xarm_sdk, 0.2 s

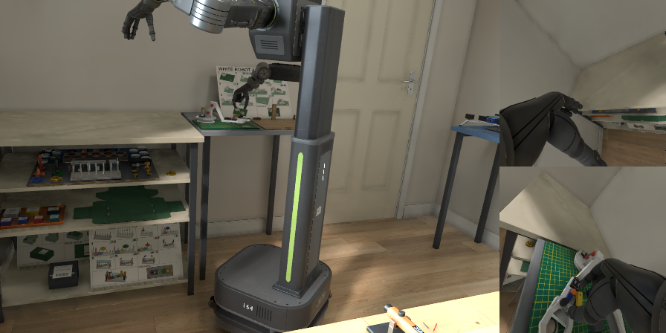R 363 -231 904, 2 0 -100, 97 26 1, 21, tips 13 16 104, 13 63 105, 5 36 62, -9 34 56, -18 33 50. L 380 402 1196, 0 0 -100, -100 0 0, 81, tips 13 10 103, 18 -89 104, 3 -90 105, -11 -90 102, -24 -88 86. Base. Camera -656 1469 1205, 46 -84 -29, -86 -50 6
right.set_servo_cartesian([362.7, -231.1, 903.6, 179.2, 0.4, 104.8])
right.set_gripper_position(221)
right.move_thumb(12.5, 15.8, 104.5)
right.move_index(12.5, 62.6, 104.9)
right.move_middle(4.8, 36.0, 62.5)
right.move_ring(-8.5, 33.9, 55.5)
right.move_little(-17.9, 32.8, 49.8)
left.set_servo_cartesian([379.6, 401.6, 1195.7, 179.9, -0.1, -90.1])
left.set_gripper_position(850)
left.move_thumb(12.6, 10.4, 103.3)
left.move_index(17.7, -89.1, 104.2)
left.move_middle(3.3, -89.6, 105.2)
left.move_ring(-10.5, -90.1, 102.1)
left.move_little(-23.6, -87.9, 85.7)
base.move(0.0, 0.0, 0.0)

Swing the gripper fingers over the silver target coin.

right.set_servo_cartesian([362.7, -231.1, 929.3, 179.3, 0.3, 104.8])
right.set_gripper_position(227)
right.move_thumb(12.7, 15.7, 104.4)
right.move_index(12.8, 62.4, 104.9)
right.move_middle(4.7, 36.1, 62.7)
right.move_ring(-8.6, 34.0, 55.2)
right.move_little(-17.4, 32.8, 49.2)
left.set_servo_cartesian([379.7, 401.5, 1195.7, 179.9, -0.1, -90.1])
base.move(0.1, -0.2, 0.0)
